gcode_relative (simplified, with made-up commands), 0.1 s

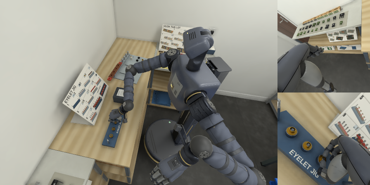R 537 17 31, 0 0 -100, 99 -16 0, 3, tips 18 33 106, 19 58 108, 7 44 64, -10 42 57, -22 41 52. L 327 442 316, 0 0 -100, -97 -26 0, 96, tips 15 12 123, 21 -106 124, 4 -106 125, -13 -107 122, -28 -104 102. Base. Camera 475 560 990, -13 -64 -76, -98 17 2

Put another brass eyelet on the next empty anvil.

T1 G91 G1 X0.0 Y0.0 Z0.0 A0.0 B0.0 C0.0 S4.2
T1 M100 (thumb) 1.0 -2.0 0.0
T1 M100 (index) 0.1 3.0 0.0
